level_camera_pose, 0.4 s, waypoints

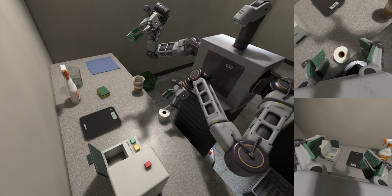R -34 244 670, -51 34 -79, -66 43 61, 112. L 155 577 574, -58 81 -3, -8 -1 100, 96. Camera 708, 4 69 72, 100 -6 0
R492561417449534421434543561112 L539644394442581497492499600096

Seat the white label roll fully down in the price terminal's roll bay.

R491561417449534421434543561112 L541646390442581495491500600096
